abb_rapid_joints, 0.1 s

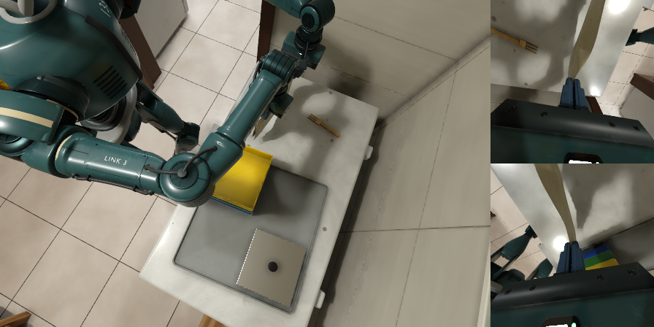R joints 91 12 -91 78 -85 89 6, 490 -2 158, -4 3 -100, 86 -51 -5, 2. L joints 82 23 -75 66 81 -100 -70, 568 155 158, -5 0 -100, -93 35 5, 2. Torso joints 436. Base. Camera 461 -358 779, -2 30 -95, 99 11 2
T_ROB_R: MoveAbsJ [91.4,12.1,-91.1,77.8,-85.5,88.8,6.2], vmax, fine, tool0;
T_ROB_R: g_MoveTo 2.0;
T_ROB_L: MoveAbsJ [82.5,23.3,-74.9,65.6,80.9,-100.3,-69.7], vmax, fine, tool0;
T_ROB_L: g_MoveTo 2.0;
Set_torso [435.5];
Set_base [0.0,0.0,0.0];

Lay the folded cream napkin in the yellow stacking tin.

T_ROB_R: MoveAbsJ [92.4,15.3,-89.8,80.1,-83.6,89.5,12.9], vmax, fine, tool0;
T_ROB_R: g_MoveTo 1.4;
T_ROB_L: MoveAbsJ [84.0,21.8,-74.3,64.5,83.2,-102.5,-59.3], vmax, fine, tool0;
T_ROB_L: g_MoveTo 0.7;
